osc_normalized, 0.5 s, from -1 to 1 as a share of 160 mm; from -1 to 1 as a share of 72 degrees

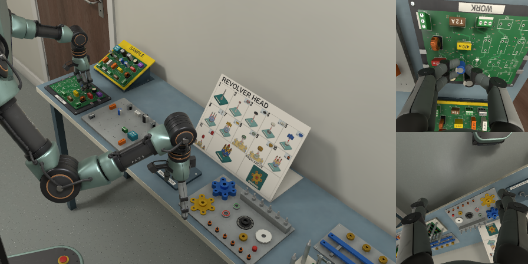R 509 -357 243, 0 0 -100, 0 100 0, 126, tips 0 -75 146, 12 74 147, -12 74 147. L 345 537 43, 1 -2 -100, -43 90 -2, 8, tips 0 13 145, 12 -12 147, -12 -13 146. Base. Camera 229 -1244 1245, 27 72 -64, 95 -30 6

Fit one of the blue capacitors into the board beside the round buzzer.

[0.000, 0.000, 0.000, 0.000, 0.000, 0.000, -1.00, 0.000, 0.000, 0.000, 0.000, 0.000, 0.000, 0.000, 0.000, 0.000, -0.005, -0.006, -0.063, 0.000, 0.000, 0.000, 1.00, 0.000, 0.000, 0.000, 0.000, 0.000, 0.000, 0.000, 0.000, 0.000, 0.000, 0.000, 0.000]
